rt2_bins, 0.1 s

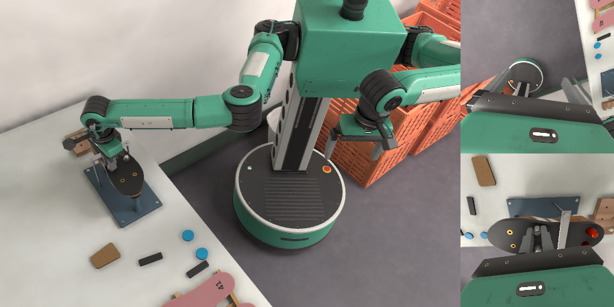R 451 -739 177, 0 0 -100, -72 -69 0, 16. L 570 -97 386, 0 0 -100, 0 -100 0, 110. Base. Camera 1189 -475 1125, -64 8 -77, 3 100 7

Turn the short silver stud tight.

0 128 128 128 127 129 128 194 128 128 128 128 128 128 0 128 128 128
